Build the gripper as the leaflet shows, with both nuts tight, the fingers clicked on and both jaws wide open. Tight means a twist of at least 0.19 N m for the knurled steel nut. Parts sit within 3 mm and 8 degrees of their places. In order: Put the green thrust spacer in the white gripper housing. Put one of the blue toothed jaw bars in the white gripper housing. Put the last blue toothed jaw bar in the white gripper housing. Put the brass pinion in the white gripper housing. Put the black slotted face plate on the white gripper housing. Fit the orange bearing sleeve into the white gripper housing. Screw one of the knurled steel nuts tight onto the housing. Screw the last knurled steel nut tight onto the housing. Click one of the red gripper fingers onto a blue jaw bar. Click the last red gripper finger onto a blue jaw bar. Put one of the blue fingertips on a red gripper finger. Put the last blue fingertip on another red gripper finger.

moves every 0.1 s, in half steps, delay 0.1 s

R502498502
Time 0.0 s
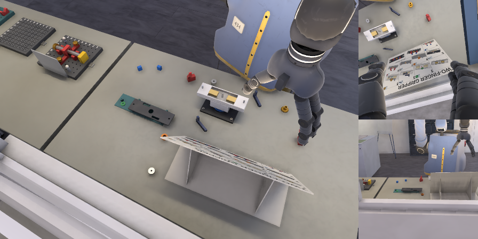C558 R551629334501600500563500423152t500408677i515590678m485590678e498534435

B497501500
B488505500
B477510500
B466514499
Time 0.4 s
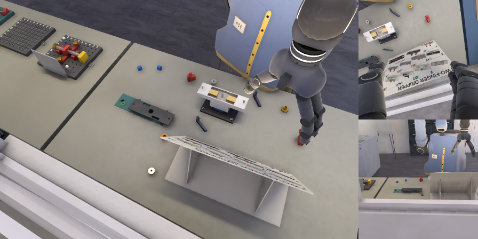C558 R554629335502600501563499422152t500408677i515590678m485590678e500533436

B457517499
B450520500
B444523500
B442524499
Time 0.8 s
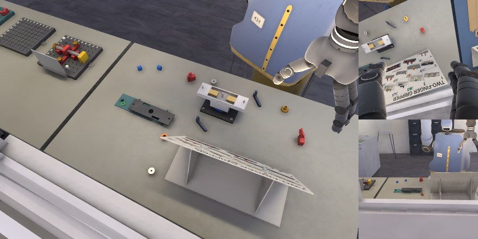C558 R579629343501600500563500422152t500408677i515590678m485590678e525533444

B442524499
B445523499
B450521499
B457518500
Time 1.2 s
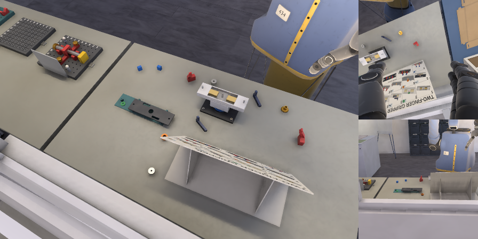C558 R601629349501600500563500422152t500408677i515590678m485590678e545533449

B466514500
B476509500
B488504500
hold
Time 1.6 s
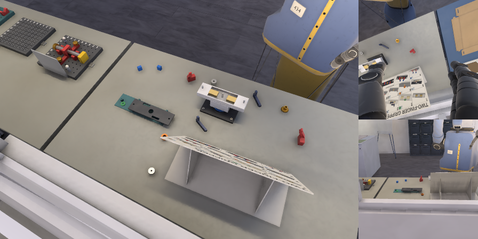C558 R615629353501600501563500422152t500408677i515590678m485590678e561534454

hold
hold
hold
hold
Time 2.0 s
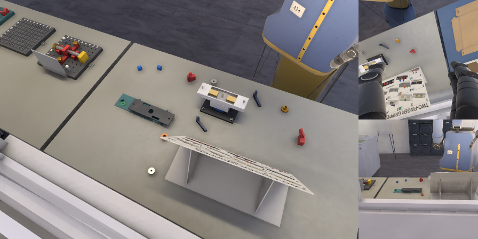C558 R614629353501600501563500422152t500408677i515590678m485590678e561534455

hold
hold
hold
R502498502
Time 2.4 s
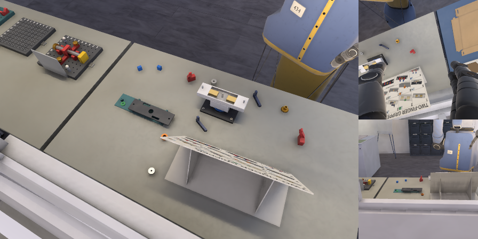C558 R614629353501600501563500422152t500408677i515590678m485590678e561534455

hold
hold
hold
hold
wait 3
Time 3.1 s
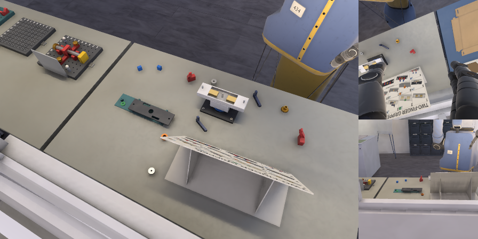C558 R614629353501600501563500422152t500408677i515590678m485590678e561533455

R489486505500504500500t500501500i500499500m500499500
R467474512500508500500t500510500i500490500m500490500
R432480524500516500500t500512500i500488500m500488500e467488540
R401496534500522500500t500511499i500489499m500489499e455484558
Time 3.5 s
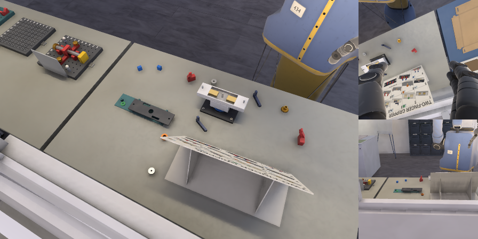C558 R606626356501600501557500418141t500417677i515581679m485581679e557532460

R386506538500526500500t500508499i500490499m500490499e438492558
R386512538500526500500t500506500i500489500m500489500e427504547
R387518536500526502500t500506500i500488500m500488500e425512543
R389520536500526502500t500506500i500488500m500488500e430516541
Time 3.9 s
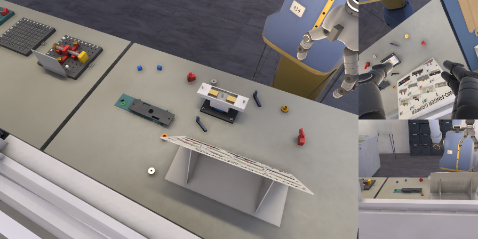C558 R583628363502600500542499409122t500425677i515569678m485569678e546531469

R390520537500526502500t500507500i500488500m500488500e435518542
R392522537500526502500t500508500i500488500m500488500e438518540
R391524535500526502500t500509500i500488500m500488500e444518539
R393528533502526502500t500509500i500488497m500488497e467502544
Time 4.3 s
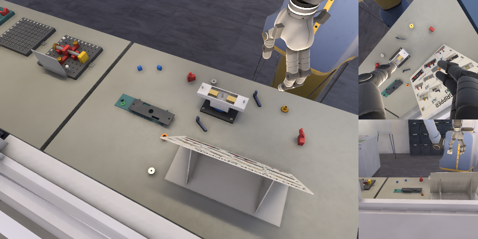C558 R555634372501600500521499402095t500436677i515553678m485553678e527536482

R393530533502526502500t500509500i500488491m500488491e473502544
R393528535500526502500t500509500i500487486m500487486e458514539
R391530535500524502500t500510500i500488486m500488486e448524536
R391532535500524502500t500511496i500489491m500489491e450526532
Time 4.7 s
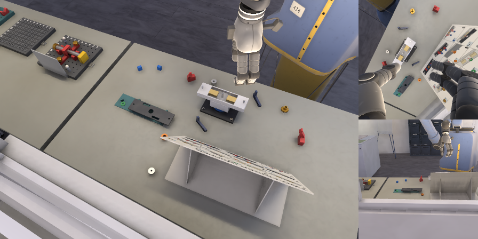C558 R533640379501600500504500400069t500446677i515537667m485537667e521537490

R393536533500526502500t500512490i500491496m500491496e451530530
R395536533500526502500t500512485i500498499m500498499e453530528
R395536533500524502500t500512486i500496499m500496499e455532526
R395538533500524502500t500510491e457534525
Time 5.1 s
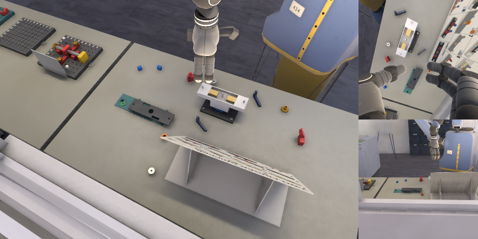C558 R506650387502600500482500402042t500464662i515528660m485528660e508545499

R395540533500526504500t500507497e458536523
R397542533500524504500t500505499i500499500m500499500e458536519
R399544532500524502500t500498503i500496499m500496499e458538519
R399548532500524502500t500502500i500500501m500500501e460542517
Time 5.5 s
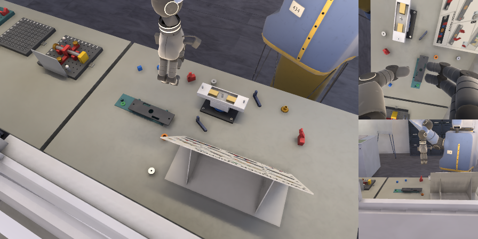C558 R485659394501600500466501406033t500471658i515526660m485526660e501550503

R399550532500524502500i500501500m500501500e453552514
R401552530500524502500e451558512
R403556530500522502500i500501500m500501500e455556509
R405560530500522504500e461552507
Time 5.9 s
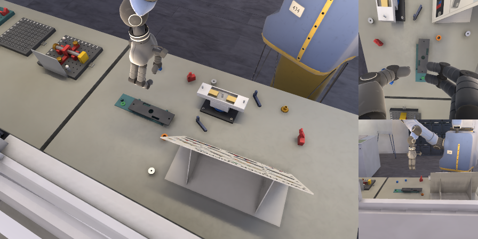C558 R462671401502600500449501414032t500472659i515526660m485526660e491561507

R409564529500522504500e464552502
R413570527498522502500e464556500
R416576524498520502500e464560498
R422582523500518502500e465562494
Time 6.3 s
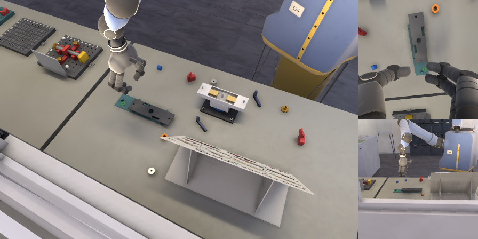C558 R438689408501600500434501425031t500472659i515526660m485526660e481575508

R440584517500514502500e459578497
R455580513498510504500e458584503
R473568509498508502500e470564502
R486554504
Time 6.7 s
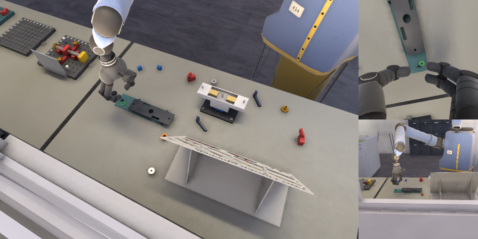C558 R428705412501600500428501431031t500472659i515526660m485526660e475587508

R496536500
R502526500500500502500
R502512498
R502506500
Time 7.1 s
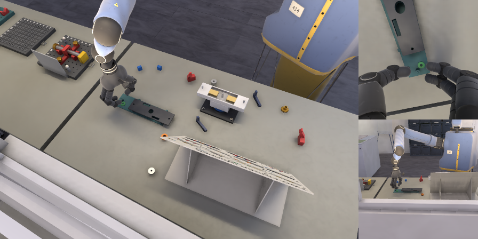C558 R426714412501600500427500431031t500472659i515526660m485526660e472593508

R502500500
hold
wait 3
R504496500
R506494499
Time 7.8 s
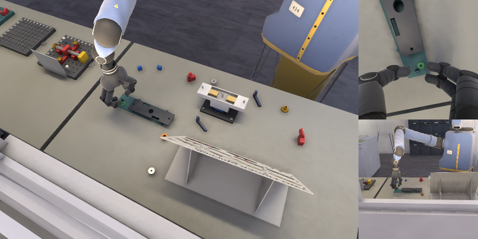C558 R426714412500600500427500431031t500472659i515526660m485526660e472594508

hold
hold
R504496502
hold
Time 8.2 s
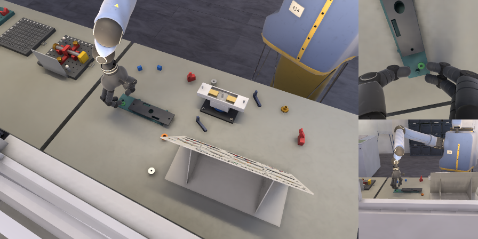C558 R426714412500600500427500431031t500472659i515526660m485526660e472593508

hold
R498504498
R494514499
R494526501
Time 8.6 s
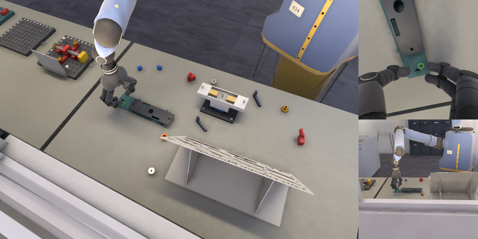C558 R426715412500600500427500431031t500472659i515526660m485526660e472594508

R496534500e482550502
R498532500
R500526502
R504512500
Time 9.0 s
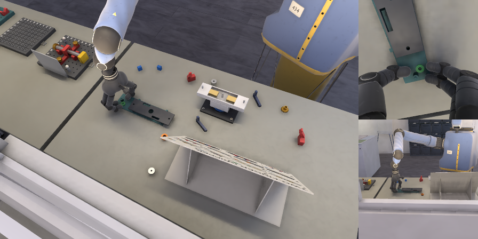C558 R424722412501600500427501431031t500472659i515526660m485526660e469601508

hold
R504500500
Rt500502500i500499500m500499500
Rt500505500i500495500m500495500
hold
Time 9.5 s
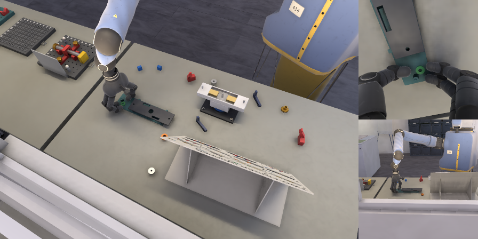C558 R425723412500600500427500431030t500473658i515526660m485526660e469602508

Ri500496500m500496500
Rt500502501i500496501m500496501
Rt500502501i500496501m500496501
Rt500503500i500496500m500496500
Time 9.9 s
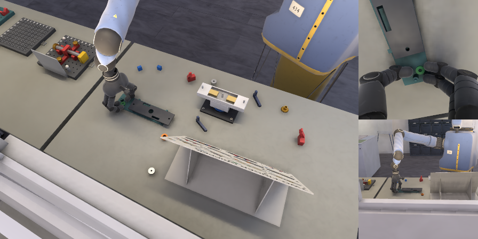C558 R425723412500600500427500431020t500478658i515520660m485520660e469602508

Rt500504500i500495500m500495500
Rt500504500i500495500m500495500
Rt500504500i500495500m500495500
Rt500503500i500495500m500495500
